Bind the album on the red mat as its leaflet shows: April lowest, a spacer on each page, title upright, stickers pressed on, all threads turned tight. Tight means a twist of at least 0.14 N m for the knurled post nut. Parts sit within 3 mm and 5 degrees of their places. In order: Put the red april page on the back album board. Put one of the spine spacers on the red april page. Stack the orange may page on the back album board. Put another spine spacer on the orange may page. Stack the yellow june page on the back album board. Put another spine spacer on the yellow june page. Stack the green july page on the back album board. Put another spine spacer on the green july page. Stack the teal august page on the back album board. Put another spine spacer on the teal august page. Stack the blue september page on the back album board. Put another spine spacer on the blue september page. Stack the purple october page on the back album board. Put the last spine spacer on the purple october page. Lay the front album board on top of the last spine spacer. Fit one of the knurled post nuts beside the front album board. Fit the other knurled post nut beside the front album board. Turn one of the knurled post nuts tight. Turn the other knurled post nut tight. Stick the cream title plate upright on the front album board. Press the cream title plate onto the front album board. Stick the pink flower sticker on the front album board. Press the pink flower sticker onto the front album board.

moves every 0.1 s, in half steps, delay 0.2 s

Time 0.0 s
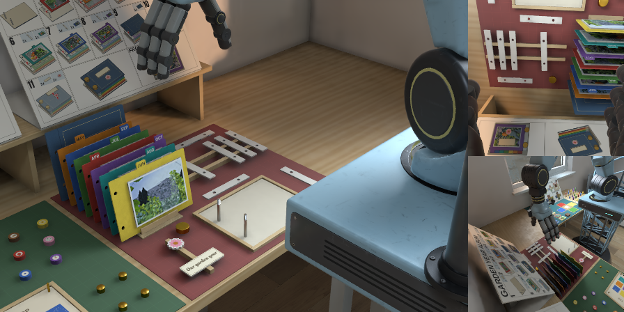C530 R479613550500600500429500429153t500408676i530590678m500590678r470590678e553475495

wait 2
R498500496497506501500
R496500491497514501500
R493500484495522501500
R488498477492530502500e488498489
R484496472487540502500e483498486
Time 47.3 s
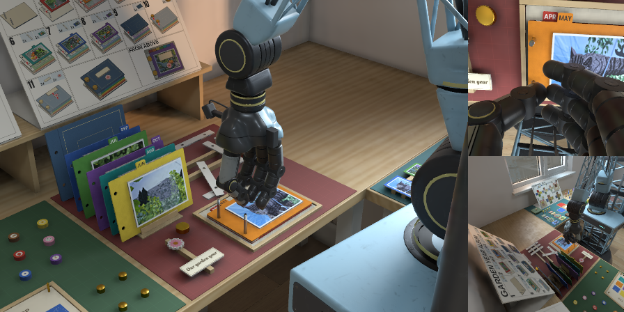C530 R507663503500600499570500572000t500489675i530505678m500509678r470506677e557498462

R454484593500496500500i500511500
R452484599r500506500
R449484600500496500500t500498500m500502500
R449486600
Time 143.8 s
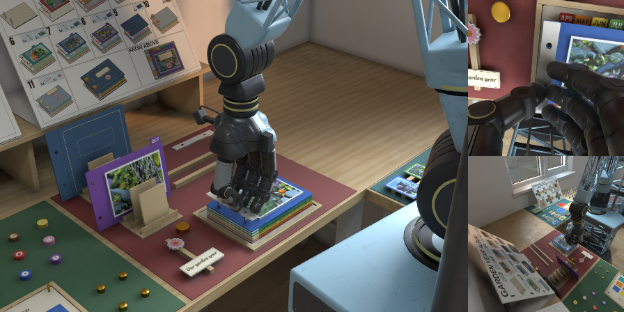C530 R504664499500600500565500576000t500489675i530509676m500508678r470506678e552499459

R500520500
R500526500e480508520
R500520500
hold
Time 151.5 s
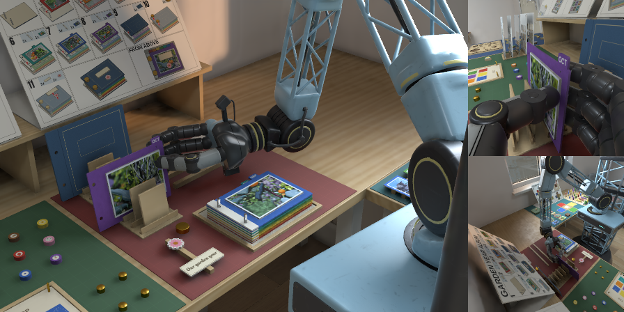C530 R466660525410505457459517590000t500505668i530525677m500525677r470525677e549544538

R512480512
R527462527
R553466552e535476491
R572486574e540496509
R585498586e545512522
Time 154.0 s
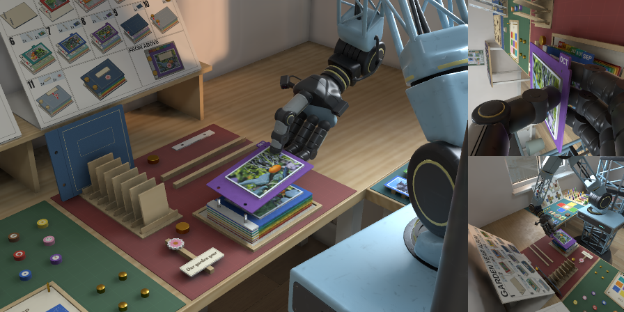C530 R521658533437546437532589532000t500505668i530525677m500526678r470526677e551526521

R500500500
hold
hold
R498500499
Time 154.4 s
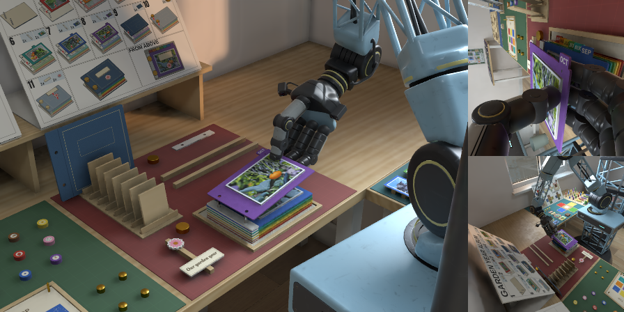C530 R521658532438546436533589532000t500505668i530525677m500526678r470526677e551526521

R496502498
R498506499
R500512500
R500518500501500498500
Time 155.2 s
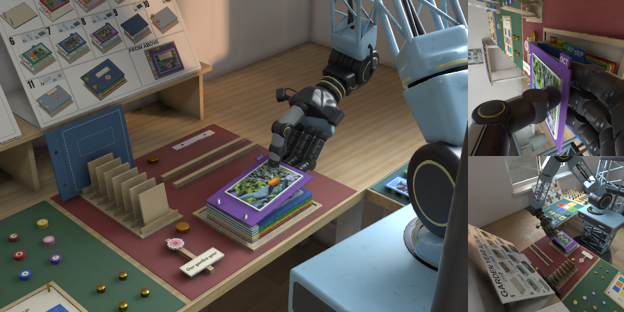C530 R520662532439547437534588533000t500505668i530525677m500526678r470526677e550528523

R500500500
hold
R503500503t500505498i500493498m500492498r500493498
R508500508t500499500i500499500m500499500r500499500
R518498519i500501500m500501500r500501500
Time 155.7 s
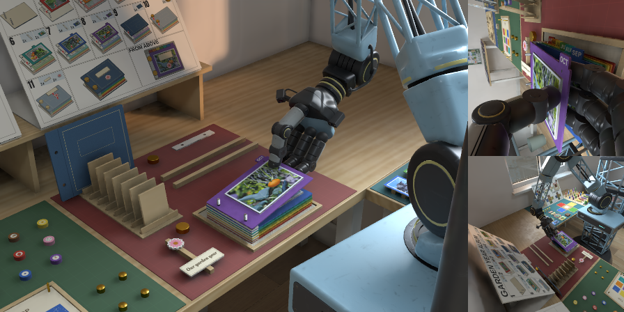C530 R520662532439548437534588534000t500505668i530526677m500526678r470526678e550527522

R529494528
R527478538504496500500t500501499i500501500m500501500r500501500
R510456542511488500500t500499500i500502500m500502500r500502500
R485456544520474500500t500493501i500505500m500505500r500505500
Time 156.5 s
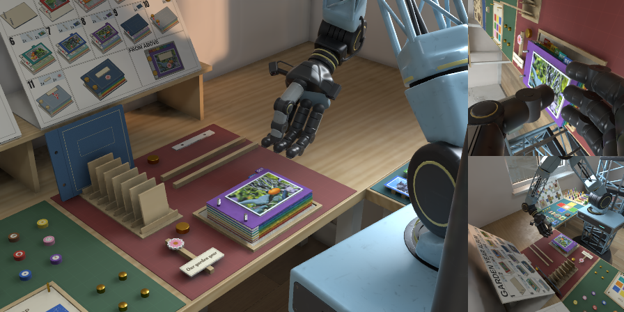C530 R519657546454560435523579557023t500489672i530535678m500535678r470535678e548525519

R440520546541454501500t500477502i500512500m500512500r500513500e451504478
R438520545541454501500t500481501i500512500m500512500r500512500
R441520544541452501500t500484501i500512500m500512500r500512500
R441520544541452501500t500486500i500512500m500512500r500512500
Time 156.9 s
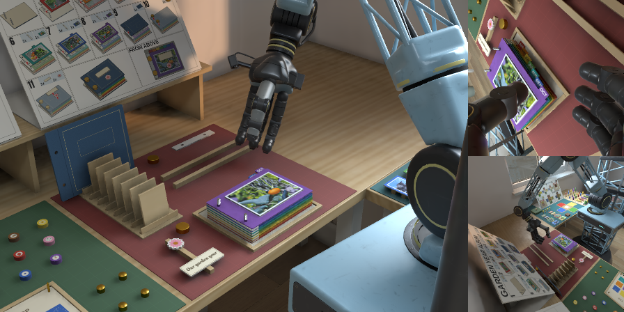C530 R509661555472575441502562578060t500464675i530548678m500547678r470549678e541526516

R439520543541452501500t500487500i500512500m500512500r500512500
R441520544541452501500t500487500i500511500m500511500r500511500
R443520545541452501500t500491500i500507500m500507500r500506500
R444520543543454502500i500502500m500502500r500502500
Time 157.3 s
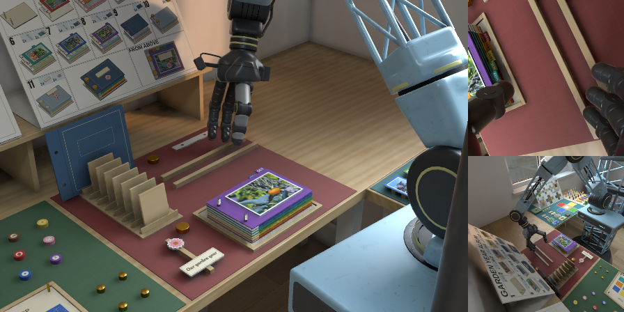C530 R496666565491591459469536588094t500446676i530564678m500563678r470564678e531527511

R442522542543454502500i500499500m500499500r500499500
R448520538539456500500i500498500m500498500r500498500
R455518533535462500500i500497500m500497500r500497500
R466514527528470501500i500497500m500497500r500497500
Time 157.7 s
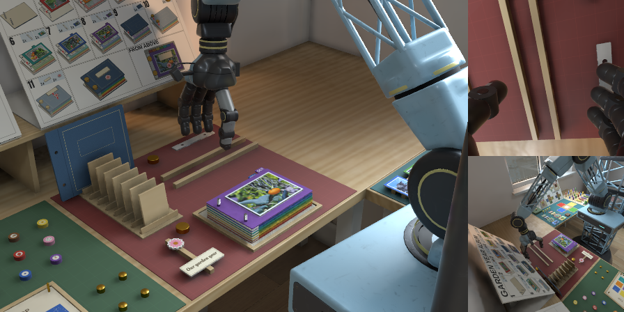C530 R485670575499599484441512580101t500441676i530566678m500565678r470566678e524528506

R477510518520478500500i500497500m500497500r500497500
R488506512513488501500i500497500m500497500r500497500
R494502504506496501500i500497500m500497500r500497500
R500500500i500496500m500497500r500497500
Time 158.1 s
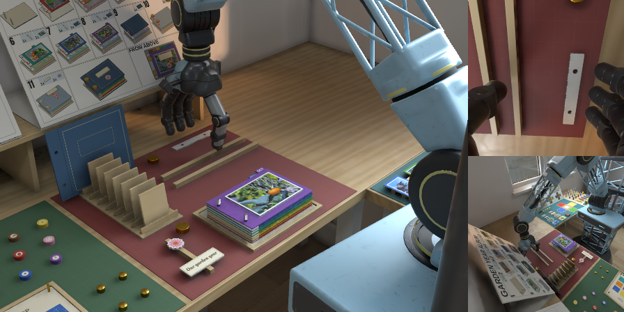C530 R480672579500600497429502570099t500441676i530563678m500562678r470563678e521528504

Rm500497500r500497500
Ri500497500r500496500
Rm500498500r500497500
hold
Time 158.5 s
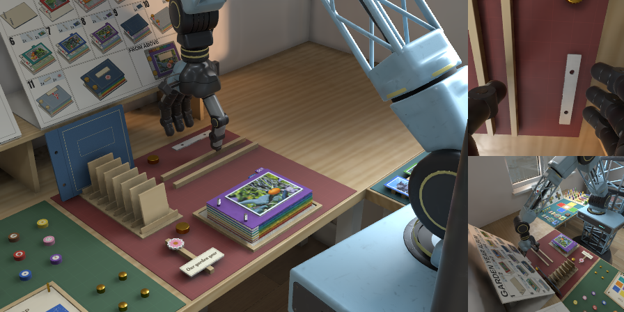C530 R480673579500600499428501570095t500440676i530559678m500559678r470559678e521528503

Rt500523500i500500501m500501500r500501500
Rt500521501i500501500m500501500r500501500
Rt500520501
Rt500518500
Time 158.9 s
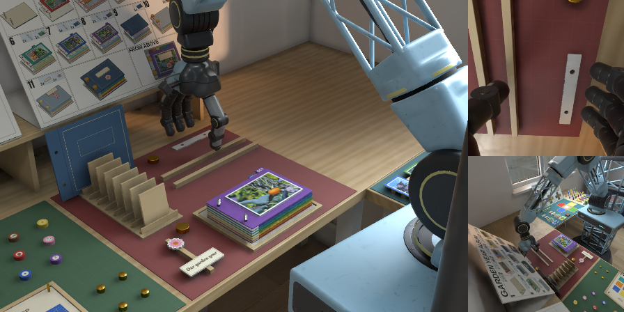C530 R480673579500600499429501570082t500453677i530559678m500558678r470558678e521528503

Rt500518499
Rt500517499
hold
hold
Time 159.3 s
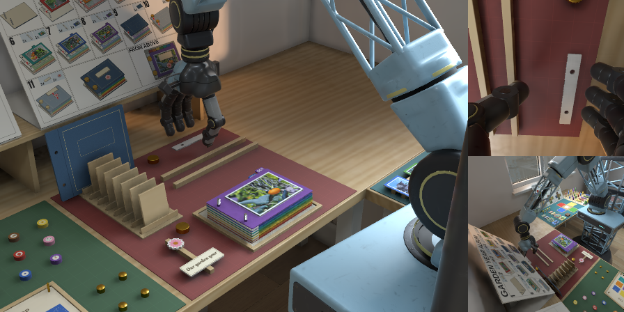C530 R480673579500600499429501570065t500470677i530559678m500559678r470559678e521528503

hold
hold
R502516501
R502532501
R502534501
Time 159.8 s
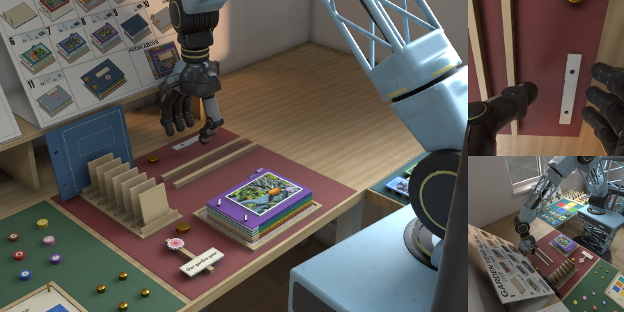C530 R480673579500600499429500570057t500479676i530559678m500559678r470559678e521528503

R500520500
R500508500
hold
hold
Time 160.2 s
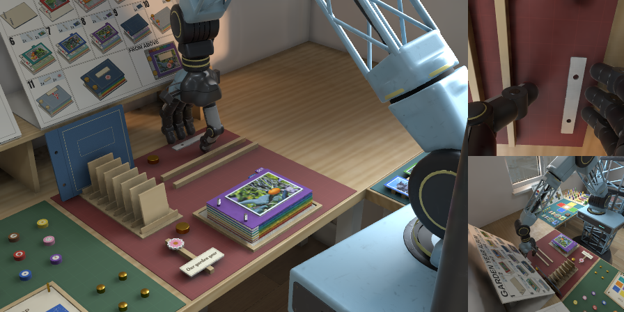C530 R480678580500600499429501570056t500479676i530559678m500559678r470559678e519530505

R500504500t500504500i500496500m500497500r500496500
Rt500505500i500495500m500495500r500495500
Ri500495500r500495500
Rt500505500i500495500m500495500r500495500
Rt500505500i500495500m500495500r500495500
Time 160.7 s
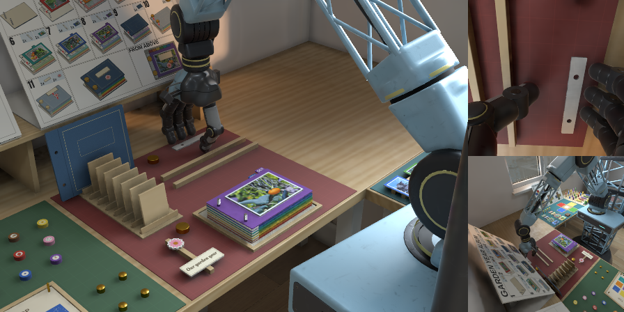C530 R480678580500600499429501570051t500482676i530556678m500556678r470555678e519530505

Rt500505500i500495500m500495500r500495500
Rt500505500i500495500m500495500r500495500
Rt500505500i500495500m500495500r500495500
Rt500505500i500495500m500495500r500495500
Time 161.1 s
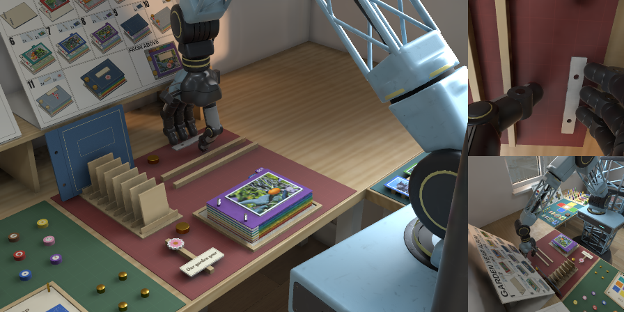C530 R480678580500600499429501570041t500486676i530550678m500551678r470550678e519530505

Ri500495500m500495500r500495500
Rt500502500i500495500m500495500r500495500
Ri500495500m500495500r500495500
Ri500495500m500495500r500495500
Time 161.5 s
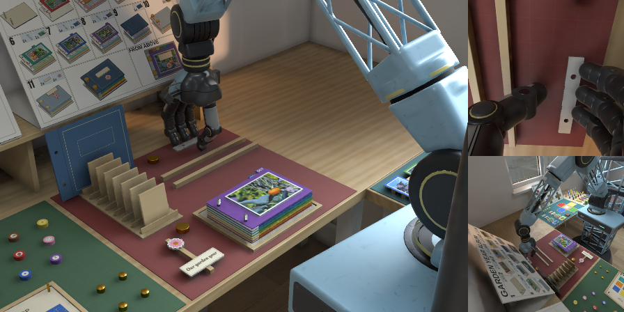C530 R480678580500600499429501570032t500491676i530545678m500545678r470544678e519530505

Ri500495500m500495500r500495500
Ri500495500m500495500r500495500
Ri500495500m500495500r500495500
Ri500495500m500495500r500495500
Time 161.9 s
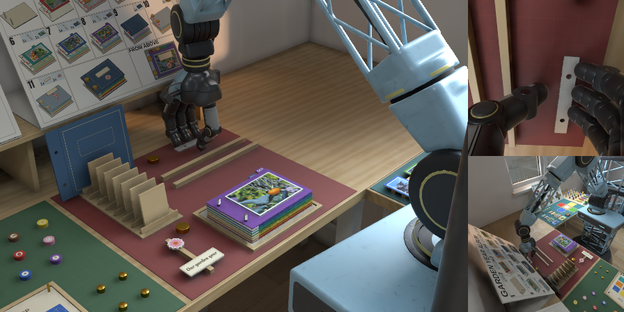C530 R480678580500600499429501570027t500491676i530540678m500541678r470539678e519530505

Ri500495500m500495500r500495500
Ri500495500m500495500r500495500
Ri500495500m500495500r500495500
Ri500495500m500495500r500495500
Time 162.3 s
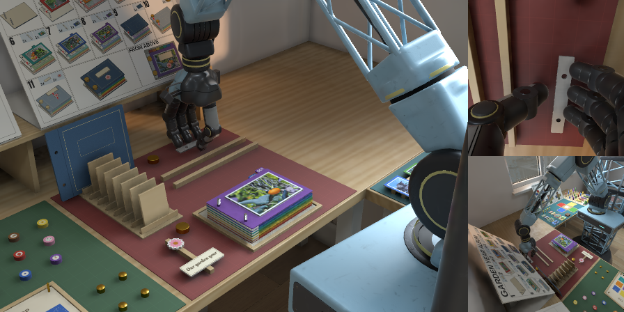C530 R480678580500600499429501570021t500491676i530533678m500535678r470533678e519530505

Ri500495500m500495500r500495500
Ri500495500m500495500r500495500
Ri500495500m500495500r500495500
Ri500495500m500495500r500495500
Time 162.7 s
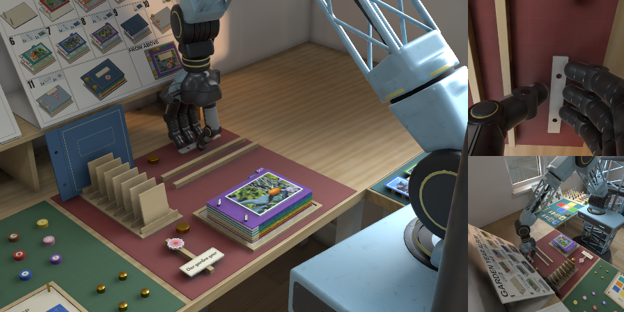C530 R480678580500600499429501570016t500491676i530528678m500530678r470528678e519530505

Ri500495500m500495500r500495500
Ri500495500m500495500r500495500
Ri500495500m500495500r500495500
Ri500495500m500495500r500495500
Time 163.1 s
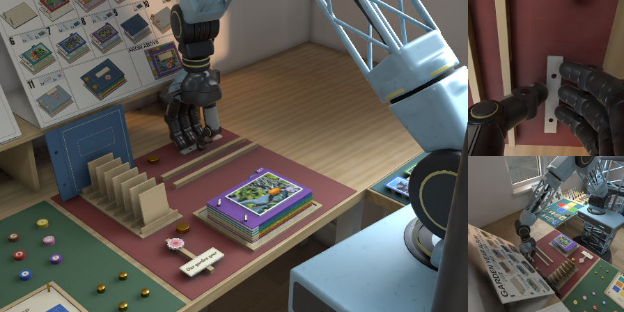C530 R480678580500600499429501570010t500491676i530523678m500524678r470522678e519530505

Ri500495500m500495500r500495500
Ri500495500m500495500r500495500
Ri500495500m500495500r500495500
Ri500495500m500495500r500495500
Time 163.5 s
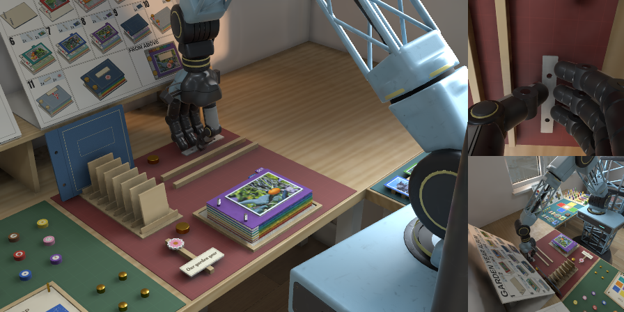C530 R480678580500600499429501570004t500491676i530516678m500517678r470516678e519530505

Ri500495500m500495500r500495500
Ri500495500m500494500r500495500
Ri500495500m500494500r500495500
Rt500502499i500499499m500498499r500499499
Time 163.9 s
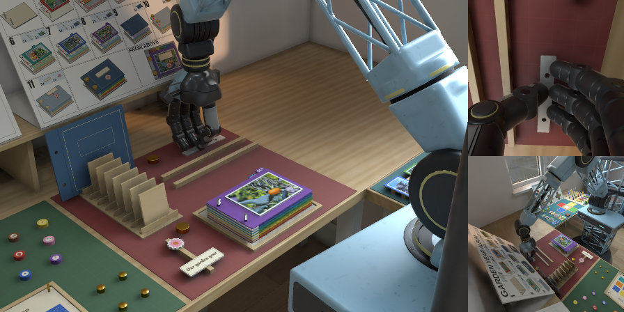C530 R480678580500600499429500570000t500491676i530511678m500512679r470511678e519530505

Rt500506498i500498499m500497498r500498499
Rt500510496i500497498m500496497r500496498
Rt500510496i500496498m500495498
Rm500495498
hold
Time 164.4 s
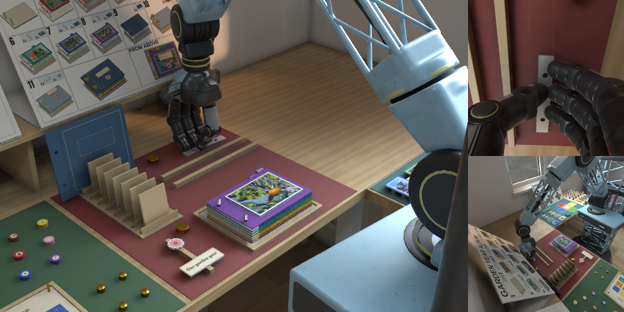C530 R480678580500600499429500570000t500491676i530510678m500511678r470510678e519530505

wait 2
R500490500e497496492
R501478494500502500500
R508466473500516500500
R517466446500534500500
R523470423500548500500
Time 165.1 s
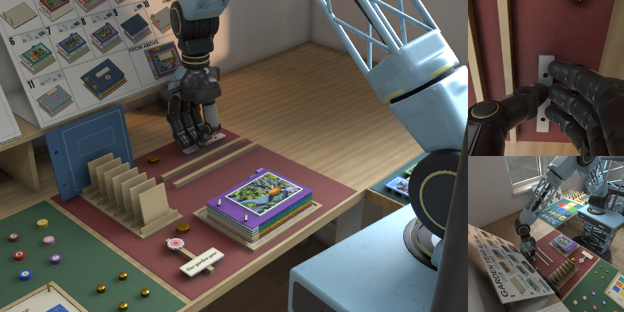C530 R481674578500600499431501573000t500491676i530510678m500511678r470510678e520528502

R526476411500556500500
R529480406500562500500
R529482406498562499500
R527482405498562499500
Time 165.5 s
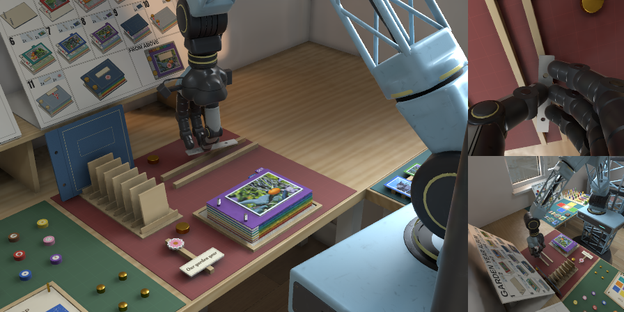C530 R486669561500600500463500593000t500491676i530510678m500511678r470510678e522518487

R529482406498560499500
R529482406498560499500e545460443
R528482407498558499500e562460460
R528482412498558499500e567462466
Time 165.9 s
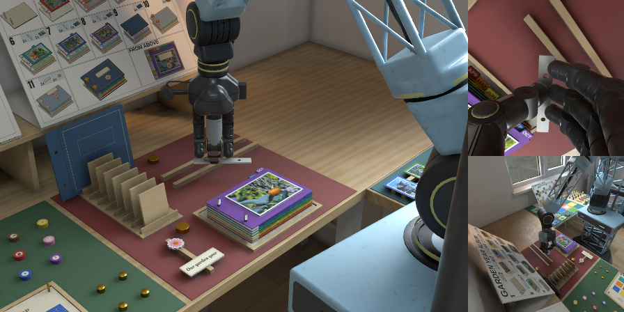C530 R492666541499600500506500600000t500491676i530510678m500511678r470510678e528510473

R525482408498558499500e567464468
R525486408499560497500e566468470
R527490409498558499500e560472468
R520500419498550499500e544482474
